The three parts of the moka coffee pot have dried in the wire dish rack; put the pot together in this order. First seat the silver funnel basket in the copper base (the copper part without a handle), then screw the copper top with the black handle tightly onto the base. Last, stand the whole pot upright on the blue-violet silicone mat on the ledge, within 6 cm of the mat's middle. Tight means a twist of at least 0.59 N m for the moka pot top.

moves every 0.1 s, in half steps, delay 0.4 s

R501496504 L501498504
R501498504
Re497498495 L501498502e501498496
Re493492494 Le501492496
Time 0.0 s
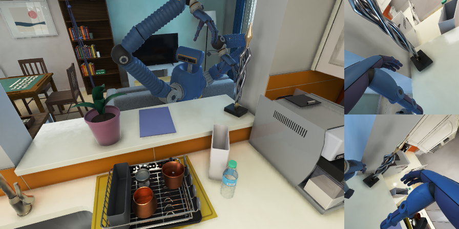C531 R544542514500600500567500426116t515473639i523611642m506611642r489611637e426555514 L588605536500600500433500574116t515527639i523389642m506389642r490388637e671565628

R501498504e491486495 L499498504e503484497
Re490482493 Le503482497
Re488480492 Le503478497
Re486478492 Le503474497
Re483474493 Le503474497
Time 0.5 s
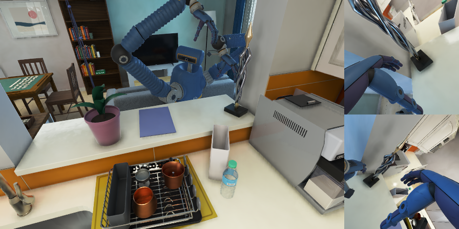C531 R544541514500600500567500426116t515473639i523611642m506611642r489611637e425553514 L588605536500600500433500574116t515527639i523389642m506389642r490388637e671563628

Re483474493 Le504472495
Re486474492 Le504472495
Re486474492 Le504472495
Re486474492 Le502470494
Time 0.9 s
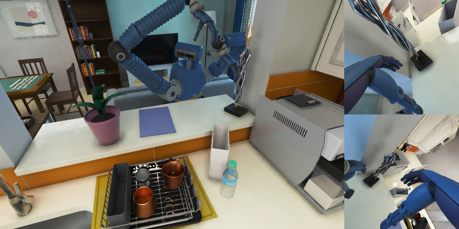C531 R544542514500600500567500426116t515473639i523611642m506611642r489611637e422548513 L588605536500600500433500574116t515527639i523389642m506389642r490388637e671557628

Re486474492 Le502470492
Re488476492 Le502474492
R499496504e490480493 L501496504e502480492
Re493486494 Le502484494
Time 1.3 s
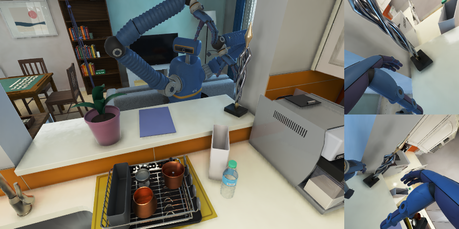C531 R544542514500600500567500426116t515473639i523611642m506611642r489611637e418542512 L588605536500600500433500574116t515527639i523389642m506389642r490388637e672550628

Re495488496 Le500488494
hold
hold
hold
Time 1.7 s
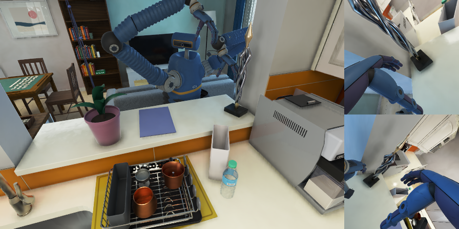C531 R544542514500600500567500426116t515473639i523611642m506611642r489611637e416537511 L588605536500600500433500574116t515527639i523389642m506389642r490388637e672545627

hold
hold
L499494504
hold
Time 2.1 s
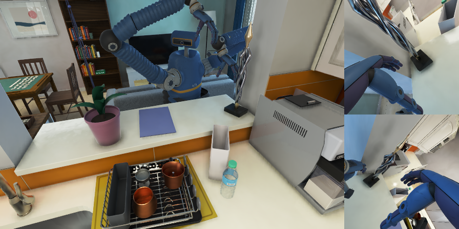C531 R544542514500600500567500426116t515473639i523611642m506611642r489611637e416536511 L588606536500600500433500574116t515527639i523389642m506389642r490388637e672544627

R502496501500502500500
R506502487504506501500
R513510470512514501500
R519520449518524501500
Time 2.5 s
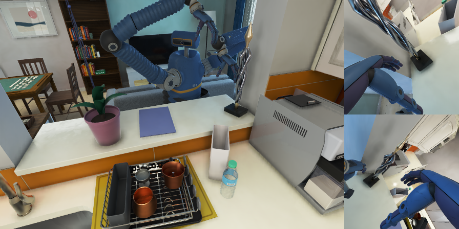C531 R544542514500600500567500426116t515473639i523611642m506611642r489611637e416536511 L588605536500600500433500574116t515527639i523389642m506389642r490388637e672544627

R523530430522532502500
R526542410526540503500
R525556393530548505500e531492478
R521570377531556507500e536492477
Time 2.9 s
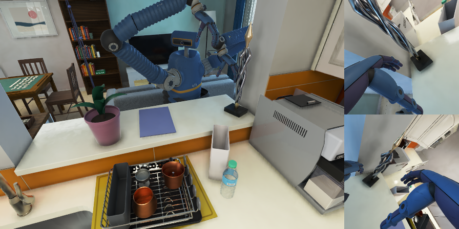C531 R546545508500600509559507420116t515473639i523611642m506611642r489611637e418536510 L588605536500600500433500574116t515527639i523389642m506389642r490388637e672544627

R513586362531564509500e541494472
R503604349530572513500e546498470
R486616342527580516500e551498469
R468628339524584519500e553500468
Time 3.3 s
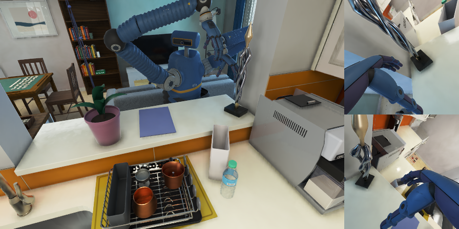C531 R552557485503595530528528408116t515473639i523611642m506611642r489611637e425534506 L588605536500600500433500574116t515527639i523389642m506389642r490388637e672544627

R445634338519588522500e554502466
R423638342513590527500e556504464
R399638352508590531500e558506465
R380632363503588534500e558508467
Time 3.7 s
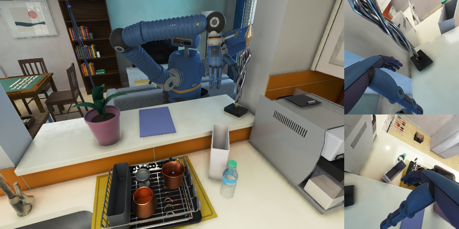C531 R550581452515588546472548417116t515473639i523611642m506611642r489612637e435534499 L588605536500600500433500574116t515527639i523389642m506389642r490388637e672544627

R365620377497584539500e556512466
R354604393492580541500e556512466
R347586410488576540500e553512470
R347566426486568540500e550514473
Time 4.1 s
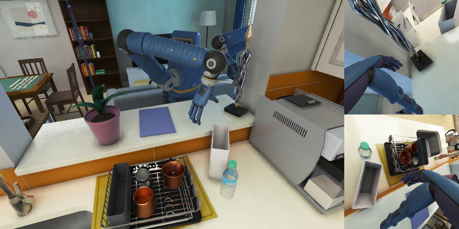C531 R530612419525588540419542459116t515473639i523611642m506611642r489612637e445535492 L587605536500600500433500574116t515527639i523389642m506389642r490388637e672544627

R353548440486560540500e548516472
R366530453484552539500e543516473
R381516465484544535500e538514478
R398508477485536529500e533514480
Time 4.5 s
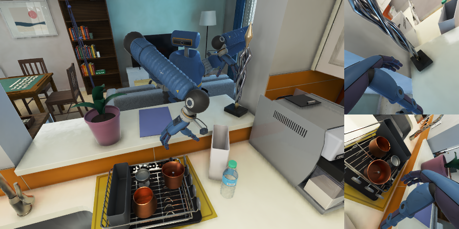C531 R497632398517596522402515509116t515473639i523611642m506611642r489612637e455537487 L587605536500600500433500574116t515527639i523389642m506389642r490388637e672544627

R422500483489528524500e528514481
R445494490491518518500e522512483
R468496497494510513500
R487496500
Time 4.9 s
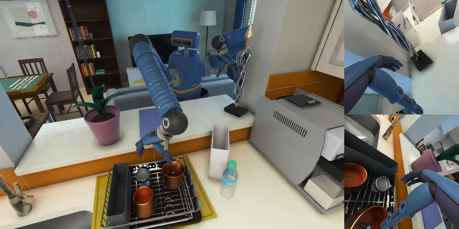C531 R470638388498599510409494542116t515473639i523611642m506611642r489612637e461539484 L588605536500600500433500574116t515527639i523389642m506389642r490388637e672544627

hold
hold
hold
hold
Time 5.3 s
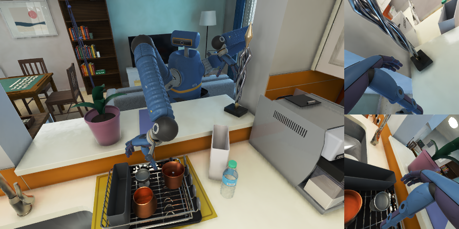C531 R462638386490599506415488551116t515473639i523611642m506611642r489612637e463540482 L588605536500600500433500574116t515527639i523389642m506389642r490388637e672544627

R499494504
R500490506
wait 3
R499506504t500501500i500499500m500499500r500499500e495516488
R499516502t500504502i500496500m500495500r500496500e486524483
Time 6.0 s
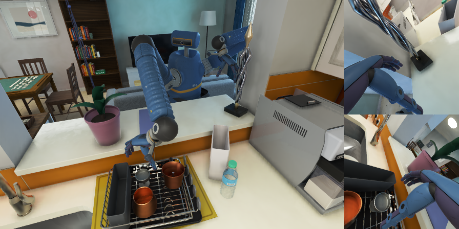C531 R462637386489599506414488550116t515473639i523611642m506611642r489612637e463539483 L587605536500600500433500574116t515527639i523389642m506389642r490388637e672544627

R498522501500498500500t500507502i500492500m500492500r500492500e480528482
R498522501t500509502i500490500m500490500r500490500e482526482
R498522501t500510501i500490500m500490500r500489500e490524485
R499520502498498499500t500508503i500490500m500490500r500490500
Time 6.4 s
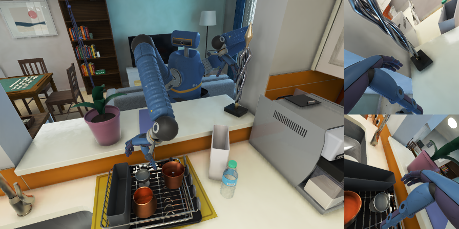C531 R462639386489599506415488550116t515473639i523610642m506610642r489611637e461541482 L588605536500600500433500574116t515527639i523389642m506389642r490388637e672544627

R501520502t500507502i500495500m500495500r500495500
R501522502500498500500t500502502i500495500m500495500r500495500
R499528502t500504498i500496500m500495500r500496500
R500534500t499504501i500499500m500499500
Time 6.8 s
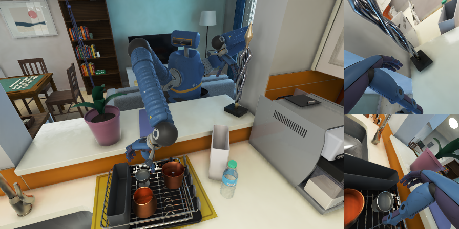C531 R461644386489599506414488550097t515485641i523598642m506598642r490598637e458544480 L587605536500600500433500574116t515527639i523389642m506389642r490388637e672544627

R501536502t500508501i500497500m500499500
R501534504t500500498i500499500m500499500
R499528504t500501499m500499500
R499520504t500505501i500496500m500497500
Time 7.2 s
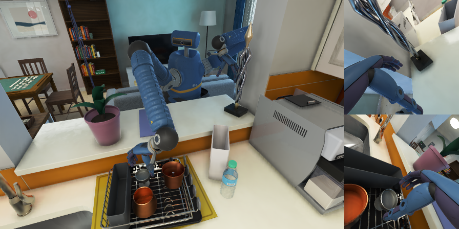C531 R461651385489599506413488548085t515491643i523591642m506591642r490591637e458547478 L588605536500600500433500574116t515527639i523389642m506389642r490388637e672544627

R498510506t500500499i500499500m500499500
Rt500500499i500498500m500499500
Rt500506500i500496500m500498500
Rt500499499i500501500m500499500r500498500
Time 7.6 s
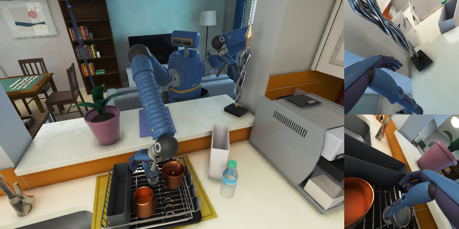C531 R461659385489599506413488548082t515493643i523590642m506590642r490591637e458550476 L587605536500600500433500574116t515527639i523389642m506389642r490388637e672544627

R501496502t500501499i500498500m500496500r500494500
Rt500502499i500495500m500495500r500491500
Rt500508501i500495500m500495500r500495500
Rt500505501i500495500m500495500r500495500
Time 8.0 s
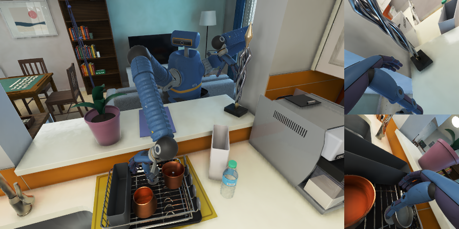C531 R461660386489599506413488548074t515497643i523585642m506588642r490591637e458550476 L588605536500600500433500574116t515527639i523389642m506389642r490388637e672544627

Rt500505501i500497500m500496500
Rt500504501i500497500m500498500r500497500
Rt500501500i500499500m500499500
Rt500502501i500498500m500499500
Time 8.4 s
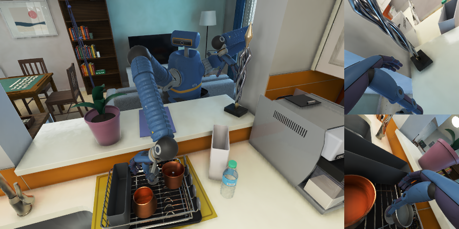C531 R461660385489599506413488548066t515501643i523582642m506582642r490583637e458551476 L588605536500600500433500574116t515527639i523389642m506389642r490388637e672544627

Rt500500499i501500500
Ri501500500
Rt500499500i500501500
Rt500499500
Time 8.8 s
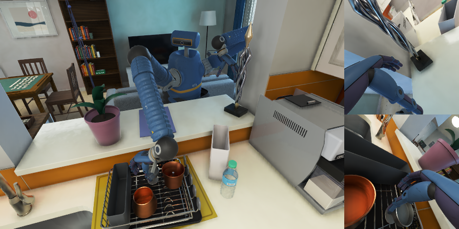C531 R461660385489599506413488548060t515504644i523579642m506580642r490580637e458551476 L588605536500600500433500574116t515527639i523389642m506389642r490388637e672544627

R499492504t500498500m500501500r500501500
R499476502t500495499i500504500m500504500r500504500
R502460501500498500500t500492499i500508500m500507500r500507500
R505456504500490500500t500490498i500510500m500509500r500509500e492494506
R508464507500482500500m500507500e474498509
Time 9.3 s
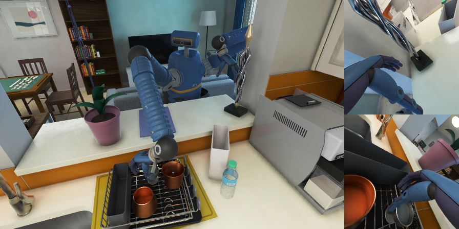C531 R461660385489599506413488548060t515504644i523579642m506579642r490580637e458550476 L588605536500600500433500574116t515527639i523389642m506389642r490388637e672544627

R509478511500474500500t500497499e472498511
R509488511500466500500e466500511
R513492512500462500500e457504510
R514494515498462499500e463500512
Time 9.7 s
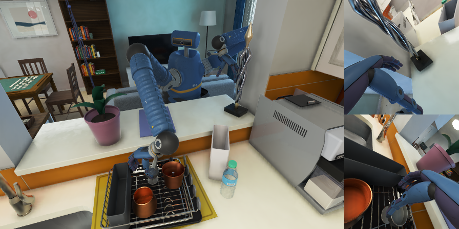C531 R462653386489599505410488542079t515494642i523589642m506588642r490589637e455548478 L588605536500600500433500574116t515527639i523389642m506389642r490388637e672544627

R514494515498464499500
R514492515500464500500
R514492515500464500500e463504512
R514494515500462500500e445518509
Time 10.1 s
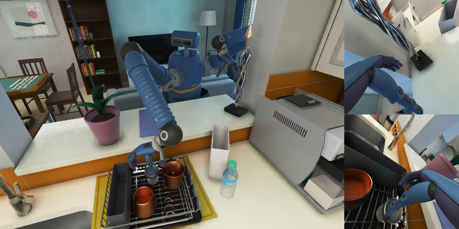C531 R465652387488599502402488517081t515494641i523589642m506590642r490590637e446546482 L587605536500600500433500574116t515527639i523389642m506389642r490388637e672544627

R513496514498462499500e453514511
R511496514498464499500
R513494514500466500500
R513492514500468500500
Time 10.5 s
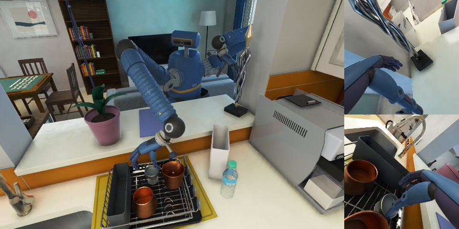C531 R468651390488599499401488490081t515494641i523589642m506590642r490590637e438546487 L588605536500600500433500574116t515527639i523389642m506389642r490388637e672544627

R511494512500474500500
R506496508500482500500
R503496505
hold
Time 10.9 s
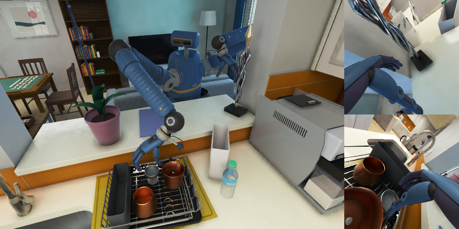C531 R470651392489599496407488465081t515494641i523589642m506590642r490590637e431545491 L588605536500600500433500574116t515527639i523389642m506389642r490388637e672544627

hold
hold
hold
Re527482500
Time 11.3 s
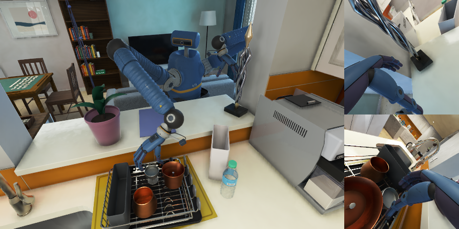C531 R471651392489599495410488457081t515494641i523589642m506590642r490590637e429544492 L587605536500600500433500574116t515527639i523389642m506389642r490388637e672544627

R499496504e553462503
Re565456506
Re567460505
Re570464504
Re570466504
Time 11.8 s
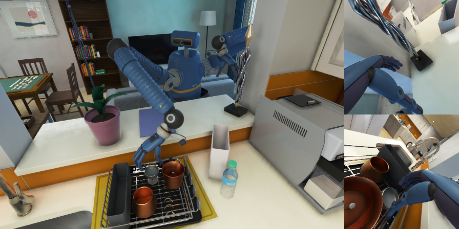C531 R471651392489599495410488457081t515494641i523589642m506590642r490590637e434540493 L587605536500600500433500574116t515527639i523389642m506389642r490388637e672544627

Re572470502
Re574472503
Re556482500
hold
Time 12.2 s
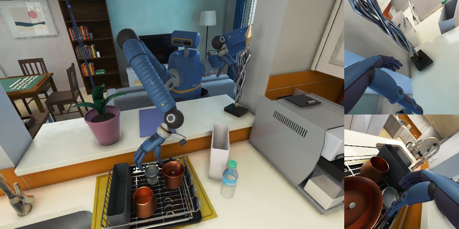C531 R471651392489599495410488458081t515494641i523589642m506590642r490590637e448531496 L588605536500600500433500574116t515527639i523389642m506389642r490388637e672544627

hold
hold
hold
hold
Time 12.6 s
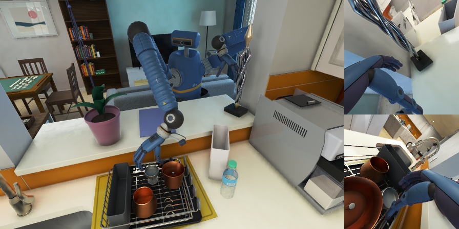C531 R471651392489599495410488458081t515494641i523589642m506590642r490590637e459526497 L588605536500600500433500574116t515527639i523389642m506389642r490388637e672544627

R504506501
R504518501e486526477
R500526500e464538473
R498528499498500499500e454542472
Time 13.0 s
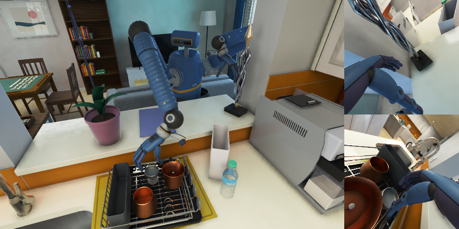C531 R471651392489599495410488458081t515494641i523589642m506590642r490590637e459526497 L587605536500600500433500574116t515527639i523389642m506389642r490388637e672544627

R498524499e464536475
R498518501e475530478
Re488520484
hold
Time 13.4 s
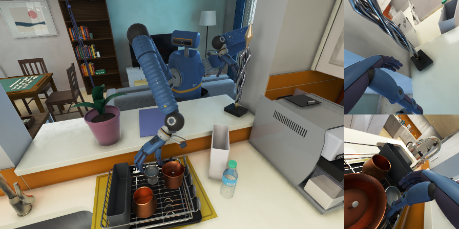C531 R472656392489599495410488458081t515494641i523589642m506590642r490590637e453532493 L588605536500600500433500574116t515527639i523389642m506389642r490388637e672544627

R501494502
Rt500502500i500498500m500498500r500498500
Rt500505501i500495500m500495500r500495500
Rt500508502i500492500m500492500r500492500
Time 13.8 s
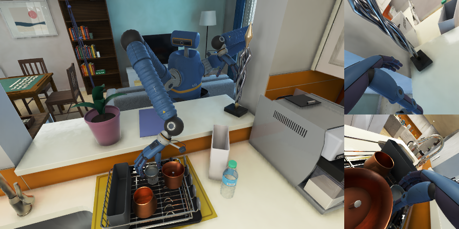C531 R471660391489599494410488458081t515494641i523589642m506590642r490590637e449535491 L587605536500600500433500574116t515527639i523389642m506389642r490388637e672544627

Rt500505501i500495500m500495500r500495500
R501496504t500505501i500495500m500495500r500495500
Rt500502501i500498500m500499500r500495500
Rt500508502i499495499m500498499
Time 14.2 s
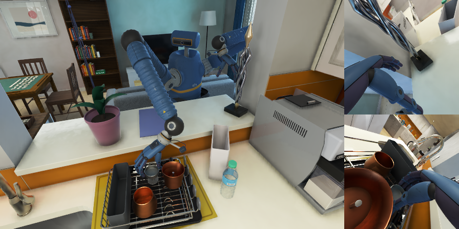C531 R471660391489599494410488458074t515497642i523586642m506586642r490586637e449535491 L588605536500600500433500574116t515527639i523389642m506389642r490388637e672544627

Rt500515503i499492499m500496499
Rt500516503i499491499m500495499
Ri500490499m500494499r500499500
hold
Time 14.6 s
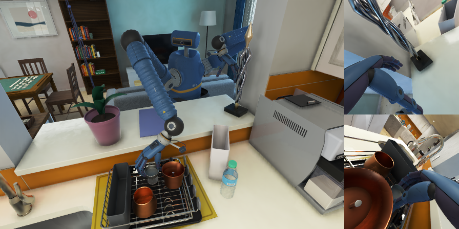C531 R471660391489599494410488458067t515500643i523582642m506583642r490579638e449535491 L588605536500600500433500574116t515527639i523389642m506389642r490388637e672544627

hold
R499478502e478512498
R499458502e451520502
R498434499e433524508
